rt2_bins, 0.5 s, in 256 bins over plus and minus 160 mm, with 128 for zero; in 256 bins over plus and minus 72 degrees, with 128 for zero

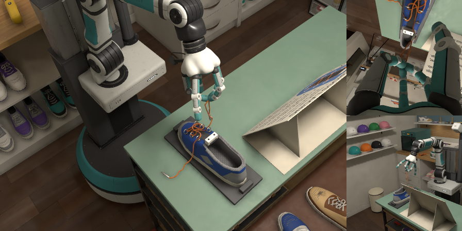R 627 25 283, 49 -15 -86, 61 76 21, 0, tips 0 -6 135, 89 -29 145, 4 4 136, -7 5 134, -89 -29 145. Base. Camera 1087 -420 1114, -48 33 -81, 66 75 -8

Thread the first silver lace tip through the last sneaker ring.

0 124 128 130 172 131 55 255 128 128 128 128 128 128 128 128 128 128 128 128 128 128 128 128 128 128
